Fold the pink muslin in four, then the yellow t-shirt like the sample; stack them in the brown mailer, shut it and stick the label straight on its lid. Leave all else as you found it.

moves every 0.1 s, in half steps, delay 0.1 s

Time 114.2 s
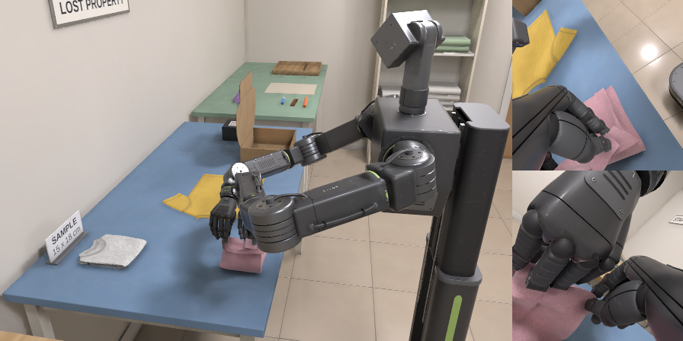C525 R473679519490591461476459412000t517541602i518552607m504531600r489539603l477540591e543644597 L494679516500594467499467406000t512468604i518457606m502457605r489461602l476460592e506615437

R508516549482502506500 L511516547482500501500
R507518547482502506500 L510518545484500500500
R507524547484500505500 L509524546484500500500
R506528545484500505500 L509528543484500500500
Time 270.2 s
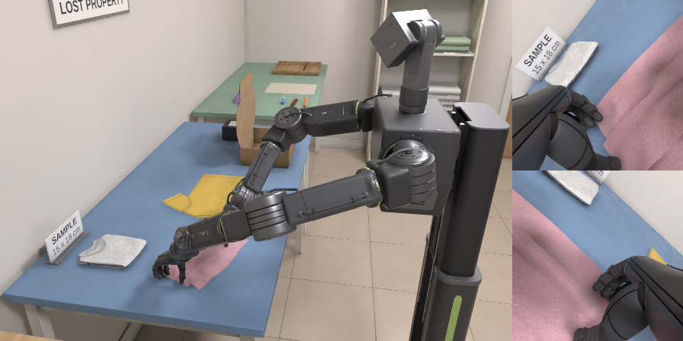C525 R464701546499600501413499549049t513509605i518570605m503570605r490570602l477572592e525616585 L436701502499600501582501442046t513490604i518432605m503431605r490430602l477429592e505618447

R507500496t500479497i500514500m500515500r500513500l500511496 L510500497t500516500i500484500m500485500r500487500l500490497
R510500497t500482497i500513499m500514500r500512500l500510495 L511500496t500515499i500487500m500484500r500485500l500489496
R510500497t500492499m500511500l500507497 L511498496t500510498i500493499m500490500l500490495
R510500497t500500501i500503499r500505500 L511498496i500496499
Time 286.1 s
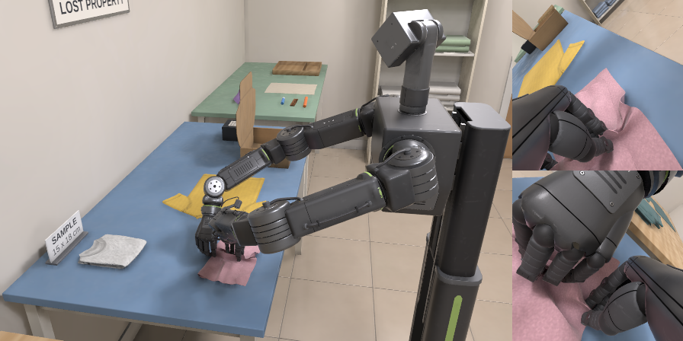C525 R462701530500600500481500402000t513528605i518543606m503540606r489538602l477540592e527629578 L482701526500600500481500402000t513470605i518459605m503458606r489462602l477460592e506623445

Ri497479489
R503504501
Rt505538478
hold
R503502501m500488493
L503504501
R503504501
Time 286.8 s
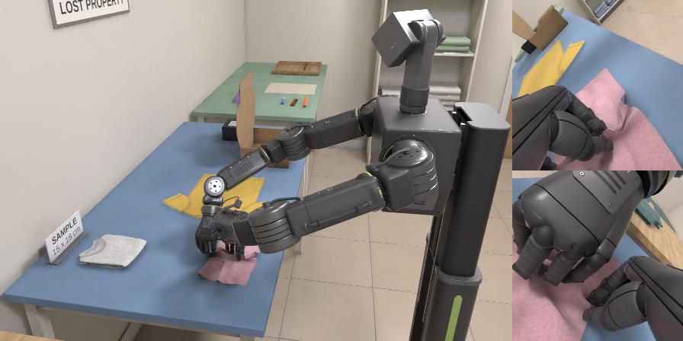C525 R462701530500600499481499402000t513531605i518543606m505542606r489538602l477540592e527629578 L482701526500600500481501402000t514469605i518458605m505458606r489461602l477460592e506623445

L503502501
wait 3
R503502501
hold
hold
R504504502
hold
hold
R503502501
hold
hold
R503488501500498500500 L503488501
R503472501 L503472501
R503458501 L502458499
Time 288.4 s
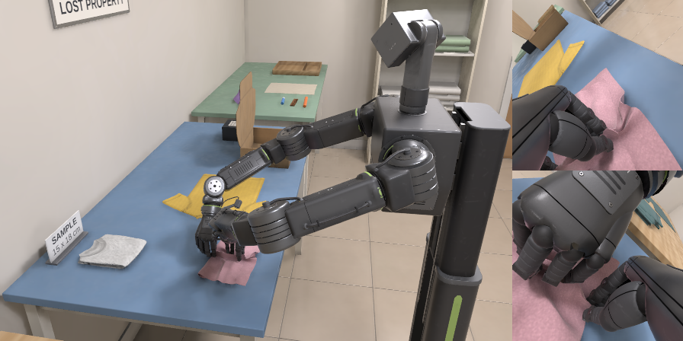C525 R462700530501600499481500402000t513531605i518543606m505543606r489538602l477540592e527629579 L483700526500600500481500402000t514469605i518458605m505458606r489462602l477460592e506623445

R504452500 L503454498498498501500
R505452501 L504452500
R503454501 L503456501
R503468501 L503470501
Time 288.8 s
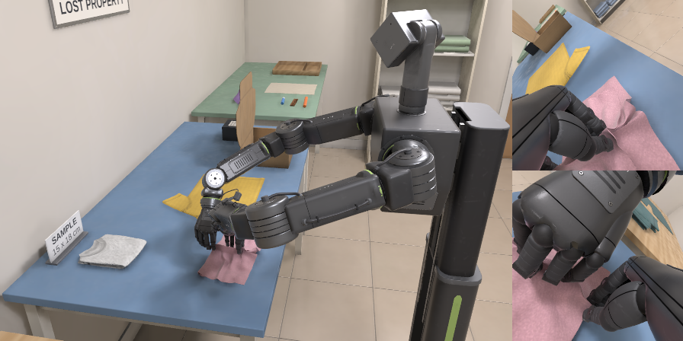C525 R462693530500600499482500402000t513531605i518544606m505543606r489538602l477540592e527624583 L483693526500600500482500402000t514469605i518458605m505458606r489461602l477460592e505618443

L503484501
hold
R503498501
hold
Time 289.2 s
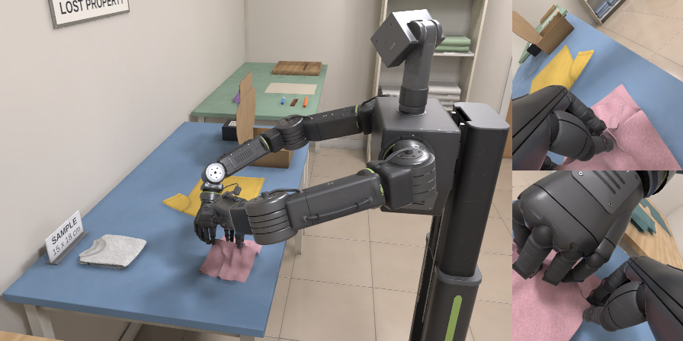C525 R462689530500600499482500402000t513531605i518544606m505543606r489538602l477540592e526622585 L483689526500600500482500402000t514469605i518458605m505458606r489461602l477460592e505616442

hold
hold
R503484498501500502500 L501484497
R501468495 L501468495e497480495
R503458493 L500456493e499472487
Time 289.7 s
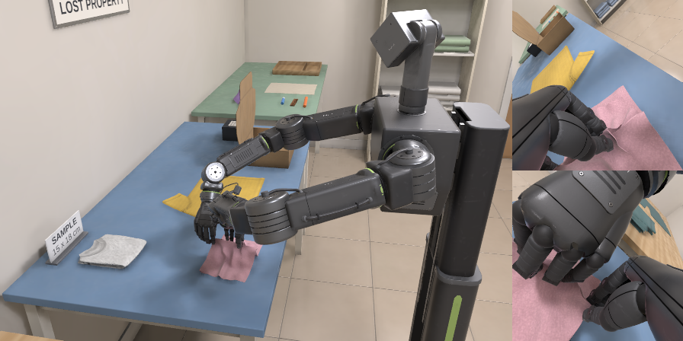C525 R462688530500600500482500402000t513531605i518544606m505543606r489538602l477540592e526622585 L482688526500600500482500402000t514469605i518458605m505458606r489461602l477460592e505616442

R502454492 L502454492e499472487
R502454492 L502454492e501476486
R500456493 L503458493502502499500e499478491
R502470496 L502470496e500488496
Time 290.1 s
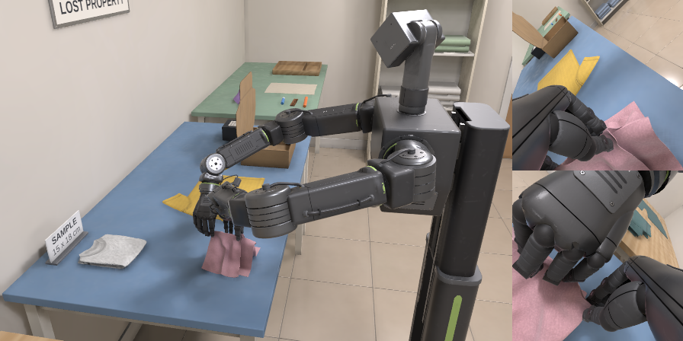C525 R461680529500600500482500402000t513531605i518544606m505543606r489538602l477540592e526618587 L482680525500600500482500402000t514469605i518458605m505458606r489461602l477460592e505610440

Le501496497
hold
hold
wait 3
R503508501 L503508501
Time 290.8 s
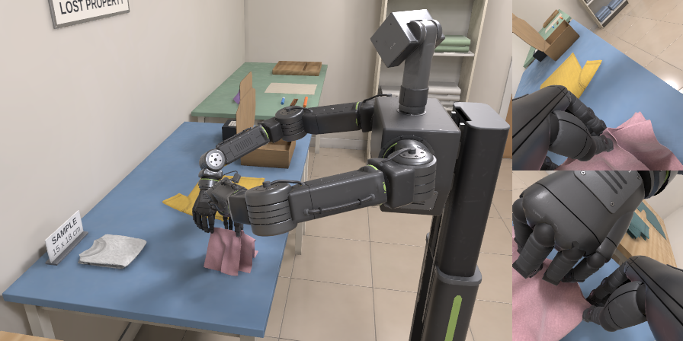C525 R461677528500600500482500402000t513531605i518544606m505543606r489538602l477540592e526616588 L482677524500600501481501402000t514469605i518458605m505458606r489461602l477460592e505608438

R503518501 L503518501
R504532502 L504530502
R504540502e497516483 L502540503
R504546502e497522479 L503546505
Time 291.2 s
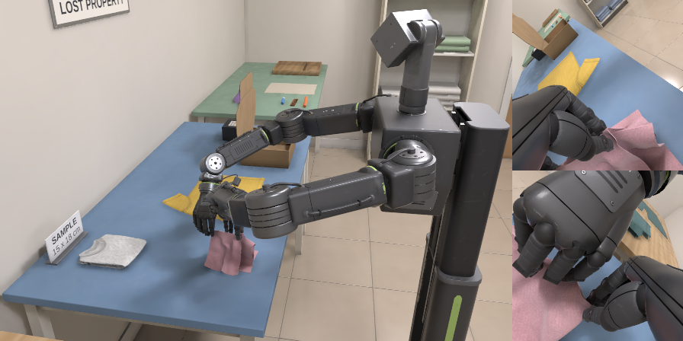C525 R461681529500600500482500402000t513531605i518544606m505543606r489538602l477540592e526617587 L482681525501600501481501402000t514469605i518458605m505458606r489461602l477460592e505610439

R502546503 L505548504
R503548505501500502500 L505548504
R505548504 L504548502499498503500
R505548504 L505548504
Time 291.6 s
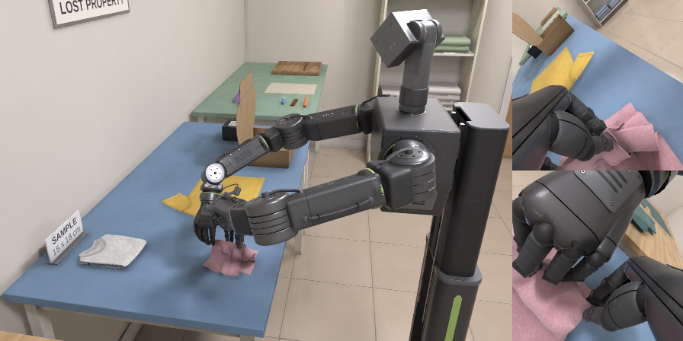C525 R461690529500600500482500402000t513531605i518544606m505543606r489538602l477540592e526621584 L483690525501600501481501402000t514469605i518458605m505458606r489461602l477460592e505616441

R505546504 L502546503
R503538505 L504540502500500500500
R504530502 L501530502
R503518501 L504518502
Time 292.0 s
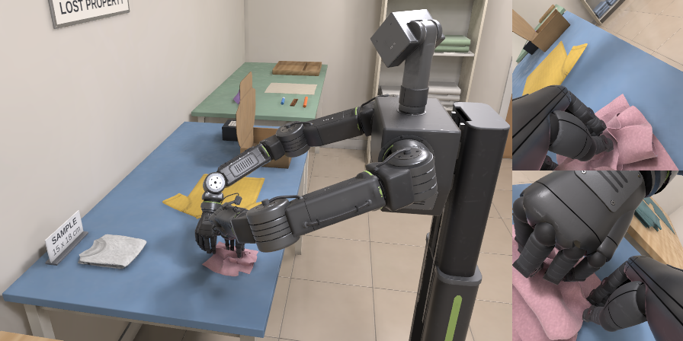C525 R462698530500600500482500402000t513531605i518544606m505543606r489538602l477540592e527627581 L483698526500600500482500402000t514469605i518458605m505458606r489461602l477460592e506621444

hold
hold
hold
R503498501500500500500m499488493r500501500 Lt504463479
Rt503527487i498487494m499494496r499506501l499504500 Lt502473487i498512494m499505496r500495501l498495501
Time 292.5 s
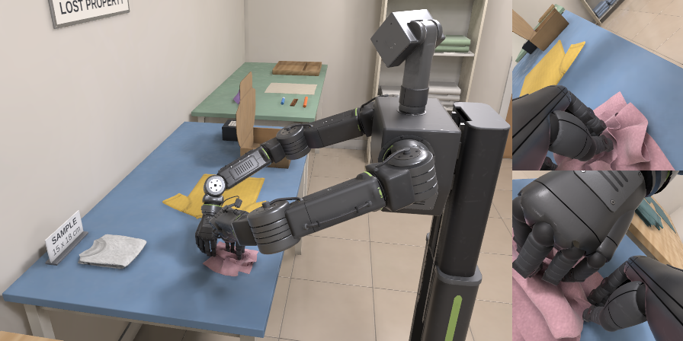C525 R462700530499600500482500402000t513531605i518544606m505543606r489538602l477540592e527628580 L483700526500600500482500402000t514469605i518458605m505458606r489461602l477460592e506623444

Rt500505497i499503499m499507499r499513501l498513501 Lt500494496i499496499m499492499r499489501l498487501
Rt500489499i499514499m499512499r499518500l499517500 Lt499510500i499485501m499488500r500481500l500480500
Rt500485500i500515499m499516500r501513499l500517500 Lt499514500i498483500m499485500r500487500
Rt499484501i500513500m499512500l501510499 Lt499515501i499486500m500488500r501493499
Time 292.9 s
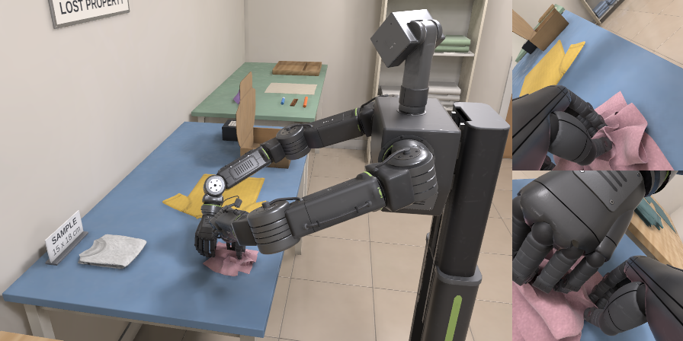C525 R462700530500600500482500402011t513528604i518552605m504552605r488553603l476554593e527628580 L483700526500600500482500402011t513472604i518449606m504448605r489447603l475445593e506623444

Rt500493500i500505500m500506500r501505500l501505499 Lt500507500i500494499m500494500r501495499l501496499
Rt500499500m500501500r500504500 Lt500501500i500499500m500499500
Lr500497500
hold
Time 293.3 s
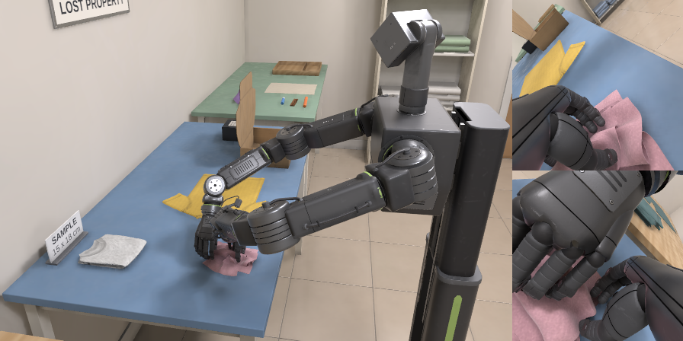C525 R462700530500600500482500402029t513518604i518560605m503560605r490560602l477562592e527628580 L483700526500600500482500402029t513481605i518440605m503440605r490441602l477438591e506623444

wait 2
L502498499
R505492504 L501494497
R505484509 L500486493498500501500
R507470512502500499500 L498472489e495476491
R510460517503500498500 L495462484496500500500
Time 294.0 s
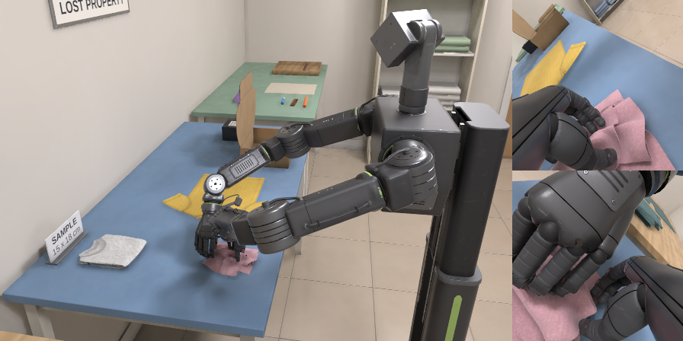C525 R462698531500600500482500402028t513519604i518560605m503560606r489560602l477562591e527628581 L483698525500600500482500402028t513481605i518440606m503440605r490440602l477438591e506622444

R516454519503500498500 L492454482
R518454519503500498500 L489456478496500500500
R524466521503500498500e506468538 L488466477496500500500
R527478521503500498500 L486478476496500500500
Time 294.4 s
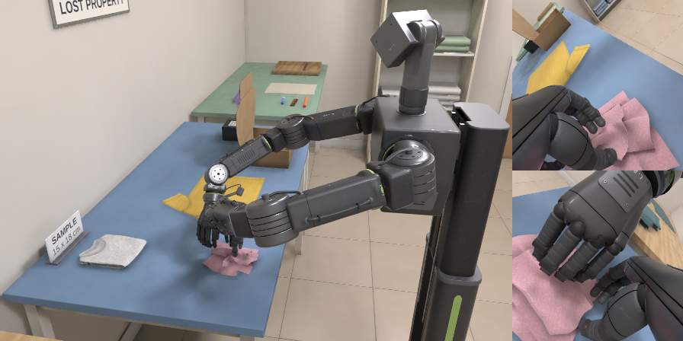C525 R464691534500600503482503402028t513519604i518560605m503560606r489560602l477562591e527623588 L481691522499600498482498402028t513481605i518440606m503440605r490440602l477438591e505616441

R529490522 L486490473496500500500
R534496522503500498500 L485496471
R538500524 L484500470497500502500
R545502525503500501500 L482502469
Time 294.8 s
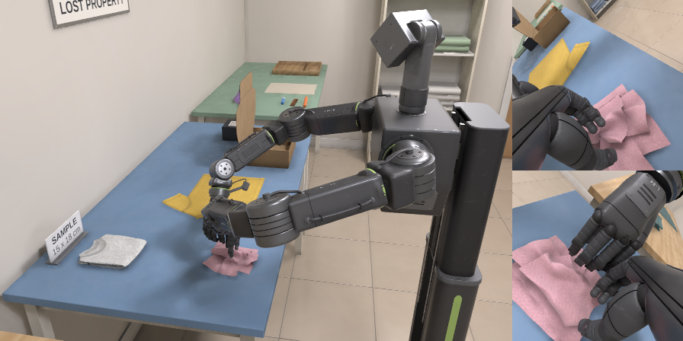C525 R469689538501600505482505402028t513519604i517560605m503560606r489560602l477562591e529619595 L478689517499600496482495402028t513481605i518440606m503440605r490440602l478438591e506615438

R548504525503500501500 L484504470496500500500
R547506524 L486506469
R542508519502500499500 L488508472
R533506516 L489508478
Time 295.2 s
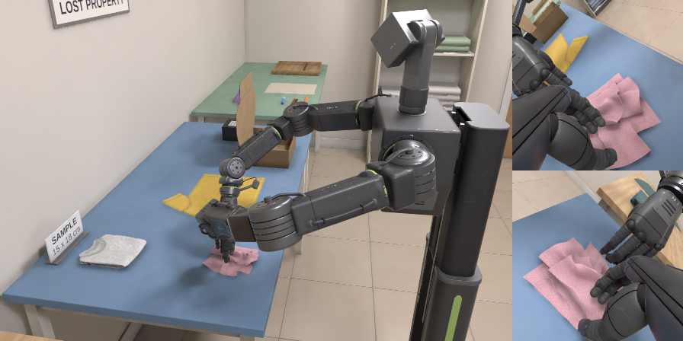C525 R477690543501600506482506402028t513519604i518560605m503560606r489560602l477562591e533617603 L475690512499600494482493402028t513481605i518440606m503440605r490440602l477438591e507615436

R521504508 L495504487
hold
hold
hold
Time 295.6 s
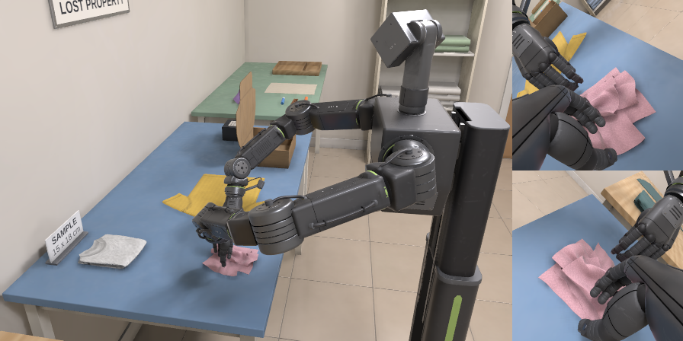C525 R480691544501600506482507402028t513519604i518560605m503560606r489560602l477562591e536617606 L473691510499600493482493402028t513481605i518440606m503440605r490440602l477438591e507616435

hold
R500504496502500499500 L501504506
R497512495 L500510512e495504519
R496520493 L501518513498500501500
R497524495500498500500 L500524512
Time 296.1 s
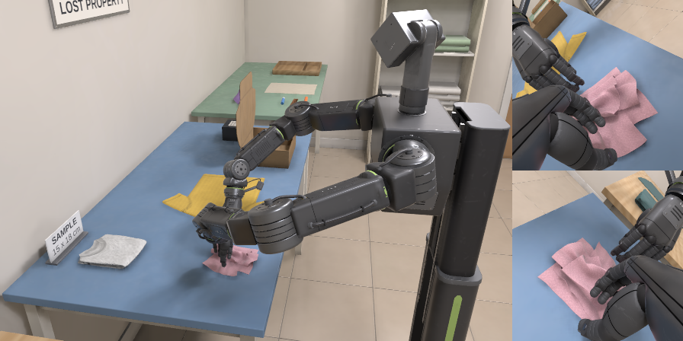C525 R479693544502600507482507402028t513519604i518560605m503560606r489560602l477562591e535617605 L473693511499600493482493402028t513481605i518440606m503440605r490440602l477438591e507617436

R500528496 L502528508
R501528497e495514484 L502528503
R502528499 L502526499
R502522499 L502524499
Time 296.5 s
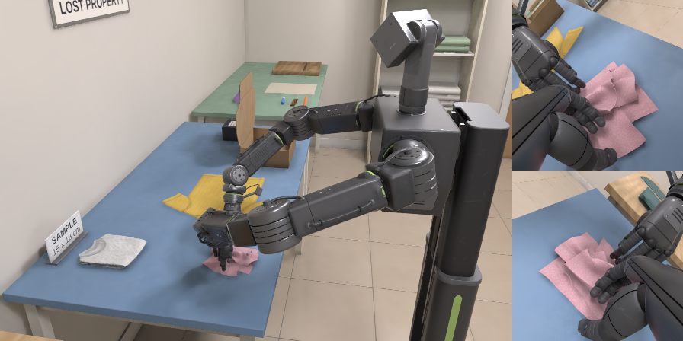C525 R479698543502600507483507402028t513519604i518560605m503560606r489560602l477562591e534621602 L473698512499600493482492402028t513481605i518440606m503440605r490440602l477438591e507619439

R503514498
L503506501
hold
R503500501
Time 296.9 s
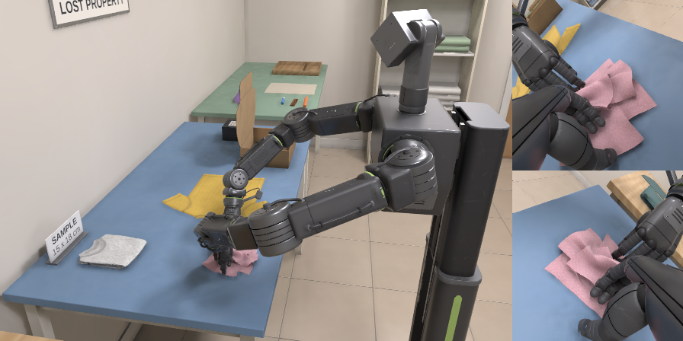C525 R479700543502600507482507402028t513519604i518560605m503560606r489560602l477562591e534622601 L473700512498600493482493402028t513481605i518440606m503440605r490440602l477438591e507621440

hold
hold
L502500499
R502500499
R503502501
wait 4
R503500505 L501500495
R504500511 L500500488
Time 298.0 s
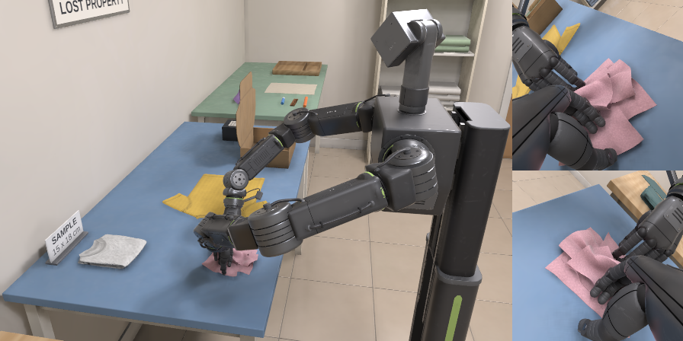C525 R479701543502600507482507402028t513519604i518560605m503560605r489560602l477562591e534622601 L473700512498600493482492402028t513481605i518440606m503440605r490440602l477438591e507621440

R505500520 L499498479
R506500526 L498498473
R508500530 L497498467
R508498533 L496498465
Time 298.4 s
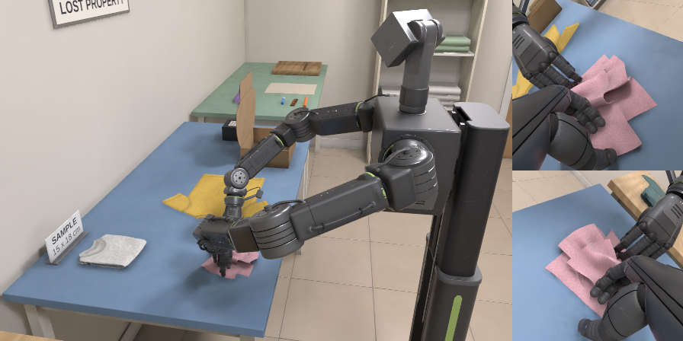C525 R479701546501600507482507402028t513519604i518560605m503560605r489560602l477562591e535622603 L472700509498600493482492402028t513481605i518440606m503440605r490440602l477438591e508621438

R509498534 L496498465
R509498534 L496498465
R509498534m500500499 L496498465
R509498534 L496498465
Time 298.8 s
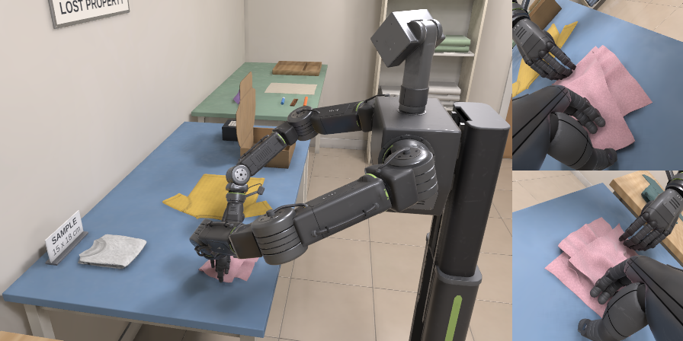C525 R480700552502600507483507402028t513519604i518560605m503560605r489560602l477562591e538622607 L471700503498600493482493402028t513481605i518440606m503440605r490440602l477438591e509622434

R508500533 L496498465
R508500533m500500501 L496500465
R508502533m500500501 L496500465
R508502533 L497500467
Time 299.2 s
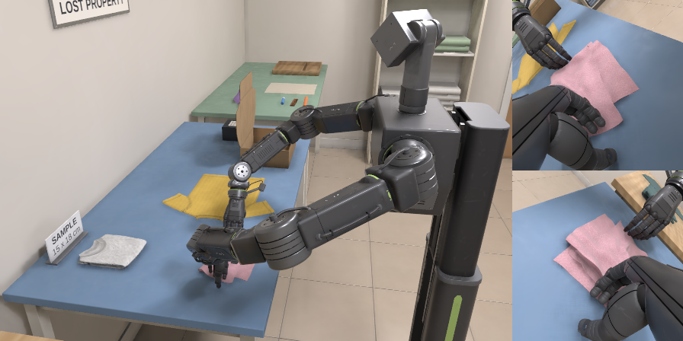C525 R481701558502600507482507402028t513519604i518560605m503560605r489560602l477562591e541622610 L470700497498600493482493402028t513481605i518440606m503440605r490440602l477438591e510622430

R506502526 L498500473
R507502519 L499500479
R504502511 L500500488
hold
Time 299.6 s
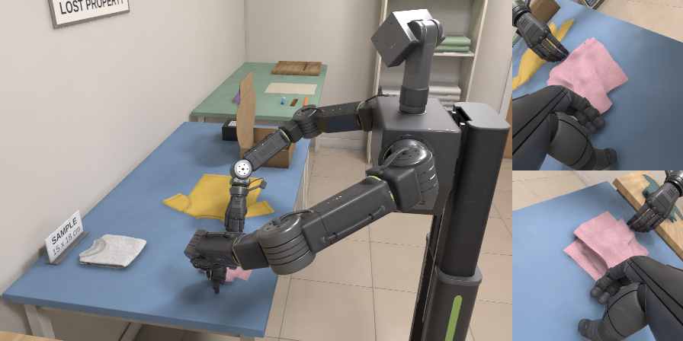C525 R482701563502600507482507402028t513519604i518560605m503560605r489560602l477562591e543623612 L469701492498600493482493402028t513481605i518440606m503440605r490440602l477438591e512622427

hold
Ri500499500
hold
R501500502 L501496502
R501490502 L502484503502500499500
R500480500503502501500 L504470507
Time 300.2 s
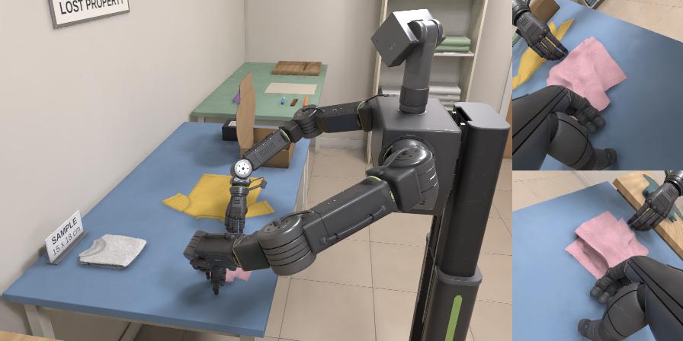C525 R482701563502600507482507402028t513519604i518560605m503560605r489560602l477562591e543623613 L469701491498600493482493402028t513481605i518440606m503440605r490440602l477438591e512622427

R496472498 L509464515504500500500
R493474492 L513468525504500500500
R488484488 L515478545506500499500
R485492483 L517488560
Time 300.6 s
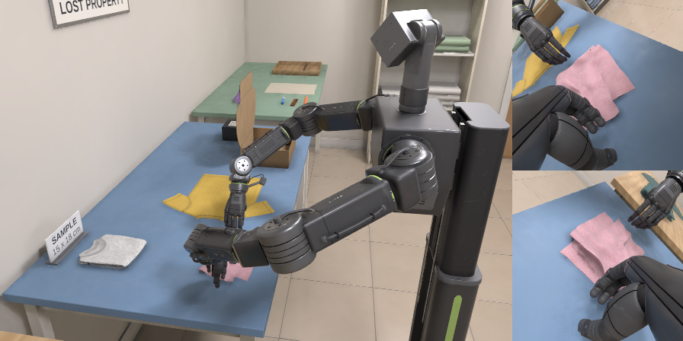C525 R482697563501600508482508402028t513519604i518559605m503560605r489560602l477562591e543621613 L470696494499600495482494402028t513481605i518440606m503440605r490440602l477438591e512620426

R482498481 L521496574504500500500e482502541
R481498476 L522498580504500500500e481502546
R482498474 L520498581504500500500e483504550
R484498472 L519498575504500500500e485508549
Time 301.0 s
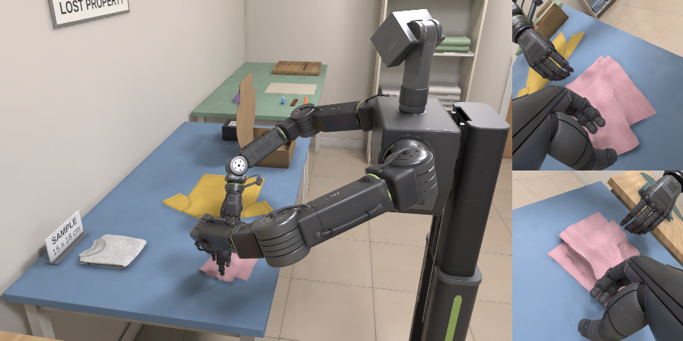C525 R478697560502600508482508402028t513519604i518559605m503560605r489560602l477562591e540621610 L473694506499600497482497402028t513481605i518440606m503440605r490440602l477438591e509620432

R486504476 L516506562504500500500
R489510478 L512514548
R492518482 L509526532
R496522486 L506532518
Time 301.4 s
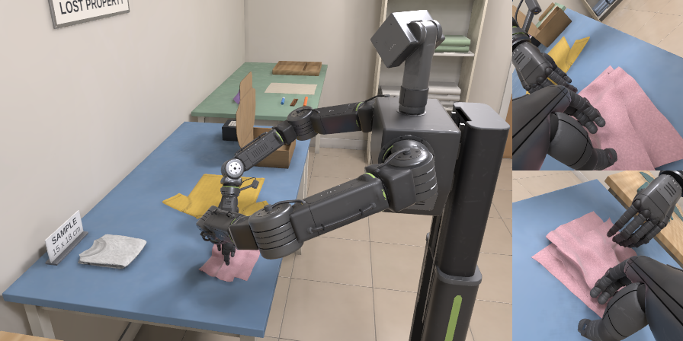C525 R475697556502600508482508402028t513519604i518559605m503560605r489560602l477562591e537622606 L476695517500600499482499402028t513481605i518440606m503440605r490440602l477438591e507622439

R499516491 L505524509
L504512502
hold
hold
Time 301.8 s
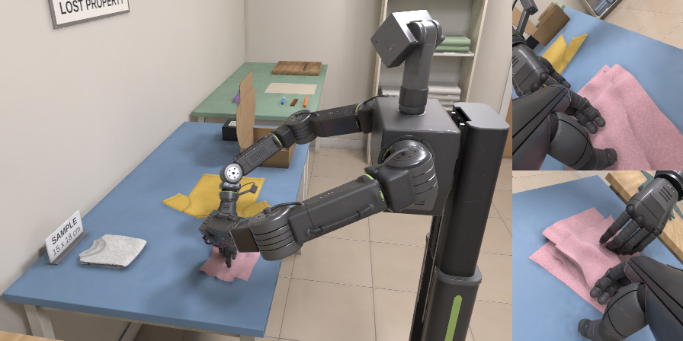C525 R474700554502600508482508402028t513519604i518559605m503559605r489560602l477562591e536625604 L476700520500600500482500402028t513481605i518440606m503440605r490440602l477438591e507625442

hold
R502500499
hold
L502500499
R503502501i500501500m500501500
hold
L503500501
L503502501
R502502499i500501501
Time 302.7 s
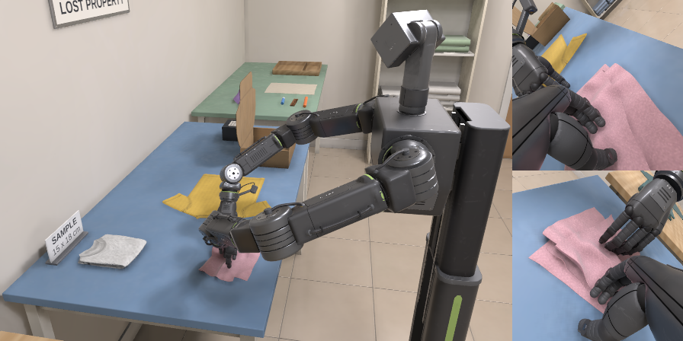C525 R474701554501600508482508402028t513519604i518559605m503559605r489560602l477562591e536625603 L476700520500600500482500402028t513481605i518440606m503440605r490440602l477438591e508625442

hold
hold
hold
Ri500502500 L501500497
L499500494
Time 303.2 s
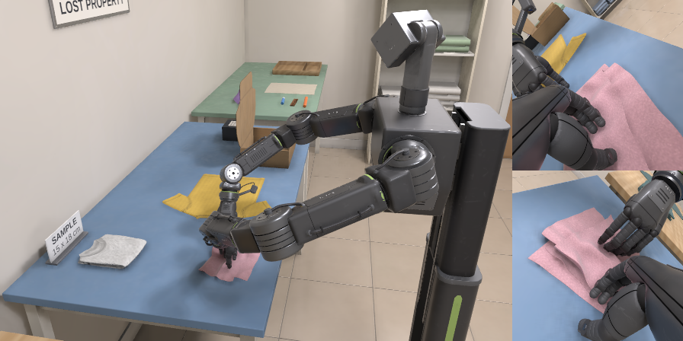C525 R474701554501600507482508402027t513519604i518559605m503560605r489560602l477562591e536625603 L476701520500600500482500402028t513481605i518440606m503440605r490440602l477438591e508625442

L498502489
R503502501 L498500485
Ri500503501m500501501 L499500479
R503504501 L499502475
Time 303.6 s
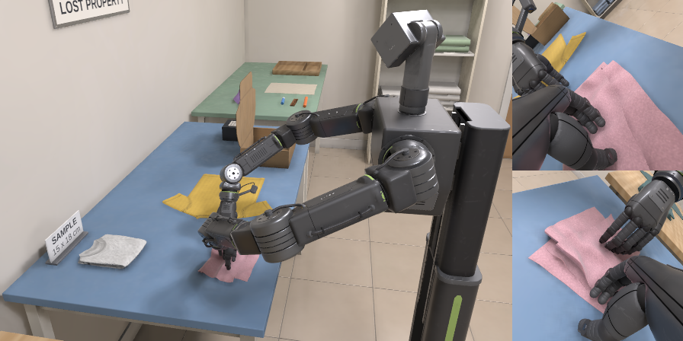C525 R474701554501600507482508402028t513519604i518559605m503560605r489560602l477562591e536625603 L476701518500600500482500402028t513481605i518440606m503440605r490440602l477438591e508626441

L497502472
R503502501 L497502472
L497502472i500501499
L496504470
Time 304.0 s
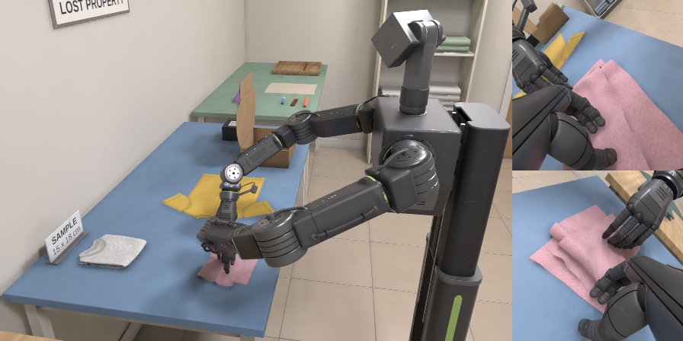C525 R474700554501600507482507402028t513519604i517559606m503560606r489560602l477562591e536625603 L475701513500600500482500402028t513481605i518440605m503440605r490440602l477438591e509626437

R503504501i501503500 L496502470
L496502470t500501500
Rm500501500 L496502470
R503502501i500502500 L495502473t500502500i500499501
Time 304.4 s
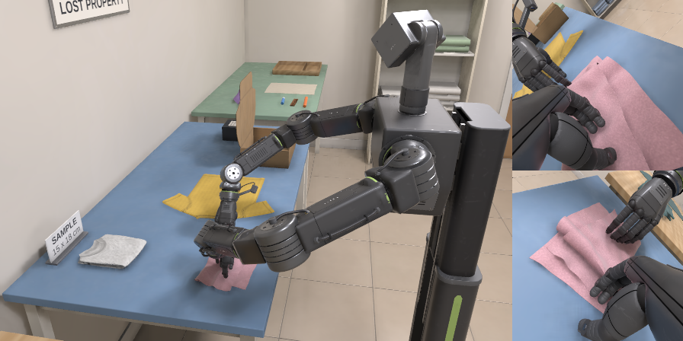C525 R474701554501600507482507402028t513519604i518560605m503560605r489560602l477562591e536625603 L474701509500600500482500402027t513480604i518441605m503440605r490440602l477438591e510626435

L497502472
L497502472
R503502501 L496504470i500501500
L496504470
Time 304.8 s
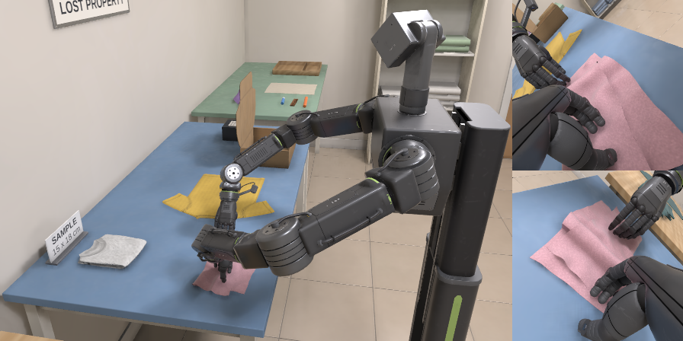C525 R474701554501600507482508402029t513519604i518561605m503560605r489560602l477562591e536625604 L473701504500600500482500402029t513481604i518439606m503440605r490440602l477438591e511626432

Ri500501500 L497504472
R503504501m501500500 L498502473
Ri500500501 L498504478
Rm500499500 L499504482
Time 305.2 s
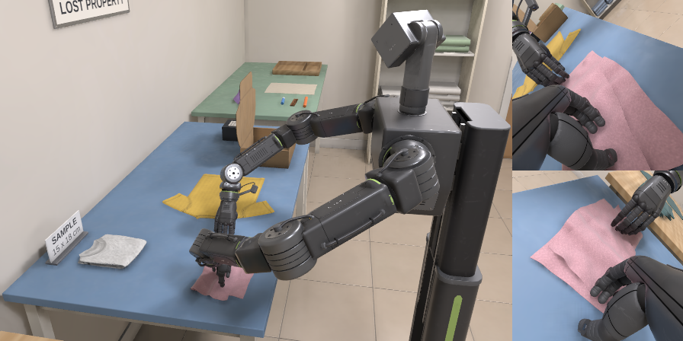C525 R474701554501600507481508402029t513519604i518561605m504560605r489560602l477562591e536625604 L472701499500600500482500402029t513481604i518440605m503440605r490440602l477438591e512626429

L498504489
L499504494
Li500502500
Lt500500501m500501500
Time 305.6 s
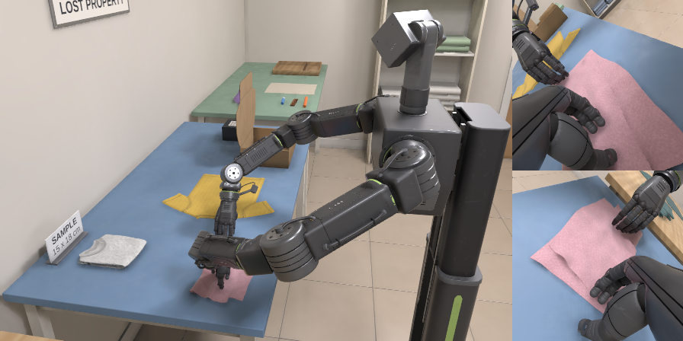C525 R475700554501600507481507402028t513519604i518560606m504560605r489560602l477562591e536625604 L472701498500600500482500402029t513481604i518440605m503440605r490440602l477438591e513626428

hold
Li500501499
Ri500500499 L502504499
Lt500501500m500499500
Li500499501
R501502502
R501494502 L502496499t500506499i500496500m500496500r500496500l500496500
R501478502i500500501 L502476499t500511499i500490500m500490500r500492500l501494500
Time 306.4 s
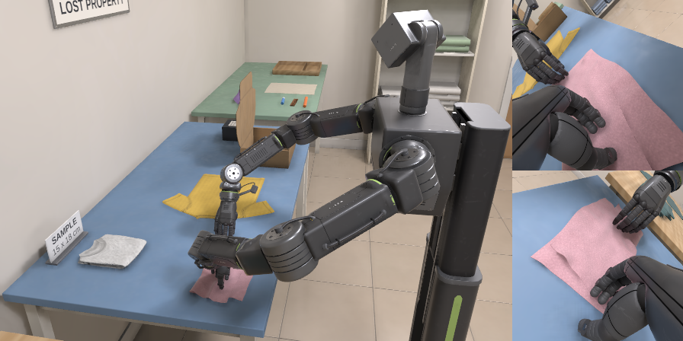C525 R474701554501600507482508402028t513519604i518560605m504559605r489560602l477562591e536625603 L472701497500600500482500402027t513480605i518441605m503440605r490440602l477438591e513626428

R504466500 L505464504t500512499i500489500m500492500
R512470493 L515466510t500505500i500495500m500496500l500496500
R524482486 L528480520t500500501
R531492474 L542490531i500501500
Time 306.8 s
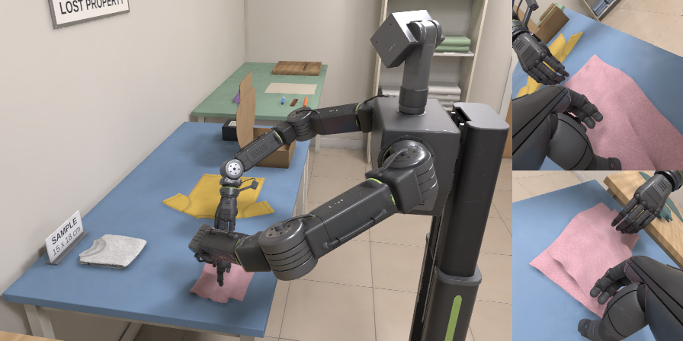C525 R475696554501600508482508402028t513519604i518560606m504559605r489560602l477562591e537623605 L473696498500600500482500402047t513491604i518431605m503432605r490432602l477431591e513624426

R539494468 L553496543502500499500i500501500e496492505
R543496463 L559498549t500499500
R544498460 L560498550
R537500464 L551498547
